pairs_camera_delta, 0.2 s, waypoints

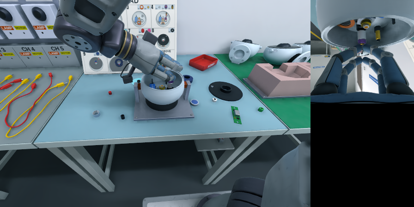R 58 -101 384, 77 19 61, -37 -65 67, 1, tips 18 -8 147, 18 9 147, -18 7 146, -18 -7 146. Base. Head -4 43. Camera 1071, 0 -73 -68

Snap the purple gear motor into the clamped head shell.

position x=-3 y=+3 z=+0 rotation rx=+2.5 ry=+3.1 rz=-3.3 grip=-1 thumb thumb_x=+0 thumb_y=+3 thumb_z=-1 index index_x=+0 index_y=-4 index_z=-1 middle middle_x=+0 middle_y=-3 middle_z=+0 ring ring_x=+0 ring_y=+3 ring_z=+0 | base forward=+0 left=+0 turn_left=+0.0 | head pan=-0.1 tilt=+0.0
